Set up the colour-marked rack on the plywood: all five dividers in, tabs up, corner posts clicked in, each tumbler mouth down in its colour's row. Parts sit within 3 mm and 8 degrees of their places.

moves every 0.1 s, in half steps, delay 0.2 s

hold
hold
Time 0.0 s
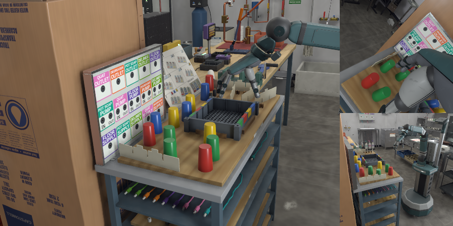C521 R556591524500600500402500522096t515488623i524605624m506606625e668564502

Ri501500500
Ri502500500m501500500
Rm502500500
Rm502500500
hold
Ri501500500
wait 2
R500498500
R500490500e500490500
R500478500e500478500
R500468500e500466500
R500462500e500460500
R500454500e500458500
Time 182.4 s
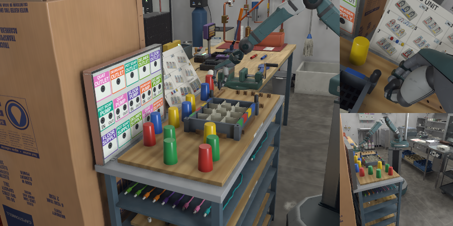C521 R562632679487597482417500556013t515531624i524559625m507559625e661528654

R505500386500480500500
R505500386498480499500
R504498387498480499500
R506498388500480500500
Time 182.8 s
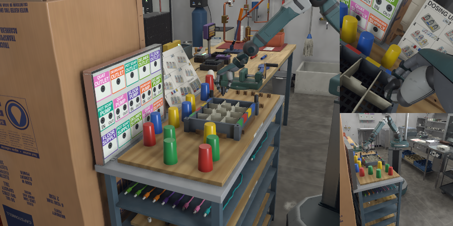C521 R563632655490597480410500543013t515531624i524559625m507559625e663525645

R507500386500478500500
R505500386500480500500
R504500387498480499500
R507500386500480500500
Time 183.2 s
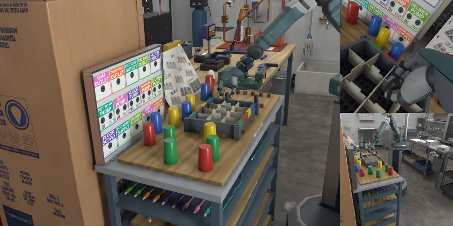C521 R564632635493598479405500530013t515531624i524559625m507559625e663524639

R507500386500480500500
R507500386500480500500
R507504386500480500500
R507510393500482500500
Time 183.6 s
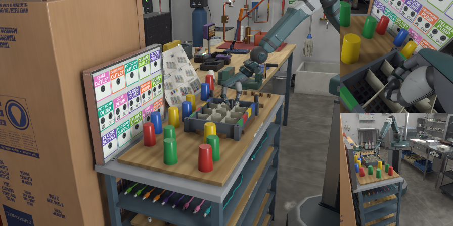C521 R565632608497597478401500513013t515531624i524559625m507559625e663525629

R507524416500486500500
R504532444500490500500
R503522472
hold
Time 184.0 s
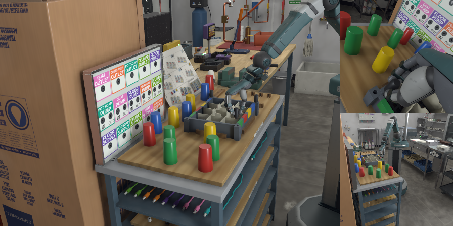C521 R566636588500598478400500501013t515531624i524559625m507559625e660529621

hold
hold
R500506500
R502510501
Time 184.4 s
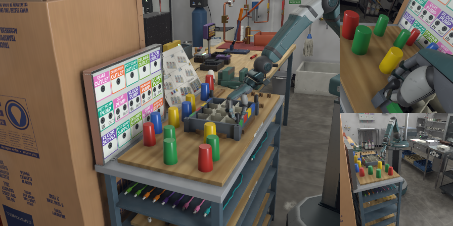C521 R567638586500598478400500499013t515531624i524559625m507559625e659530621

R502510501499502502500
R500508500
R500512500500500500500
R500512500
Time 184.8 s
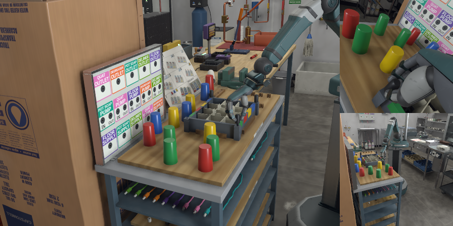C521 R567639586500597477400500500013t515531624i524559625m507559625e658530621

R500508500
hold
hold
R500508500t501513496i499495498m499493497
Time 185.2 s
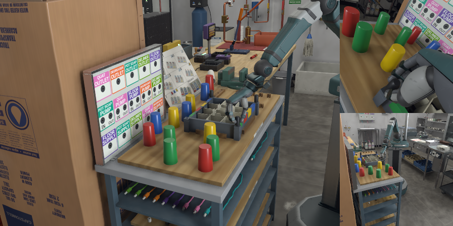C521 R567641586500597477400500500013t515531624i523559625m507559625e658531620

R501516498t502523491i498490496m499488494
R501520498t503532486i498485494m499484492
R502528501
R503534499
